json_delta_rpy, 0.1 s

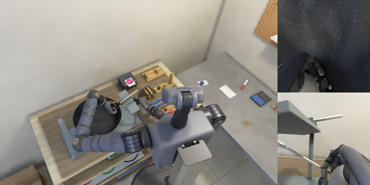R 525 77 86, 46 67 -58, 81 -5 59, 0, tips 18 41 105, 19 55 107, 7 45 63, -11 43 56, -22 42 51. L 476 208 168, 23 -84 -48, 66 -23 72, 3, tips 18 -33 107, 18 -60 107, 6 -43 74, -10 -40 66, -21 -39 59. Base. Camera -417 386 1478, 58 -22 -78, -33 -94 2

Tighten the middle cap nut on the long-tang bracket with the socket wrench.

{"left": {"grip": 0.04}}
